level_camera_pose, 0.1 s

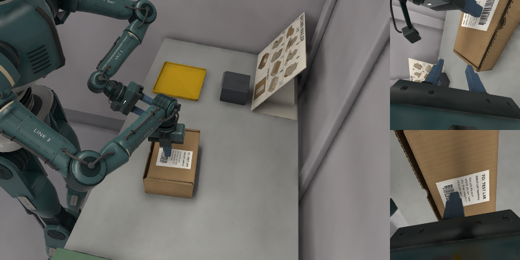R -13 917 765, 7 100 1, 99 -7 -10, 0. L -67 856 890, 88 47 -10, -47 88 4, 50. Base. Camera 1016, 6 72 69, 100 -8 0
R497729441507600501599493490000 L483714472588547490453588504050 B500500500

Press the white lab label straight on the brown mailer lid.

R493731441507600501599493490000 L483714472588547491453588504050
